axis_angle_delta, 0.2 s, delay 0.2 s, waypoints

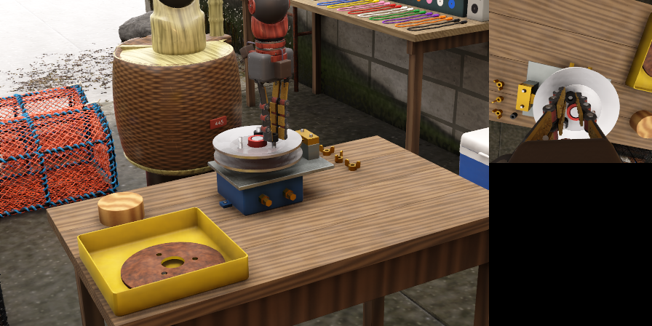R 685 -222 170, 1 -1 -100, 1 -100 1, 19. Base. Camera 1846 -1271 727, -71 59 -37, 65 76 -4

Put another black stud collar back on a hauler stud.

position: 0.0 0.0 -1.2; rotation: 0.51 0.86 0.00 0.4; gripper: 0.1
base: 0.0 0.0 0.0
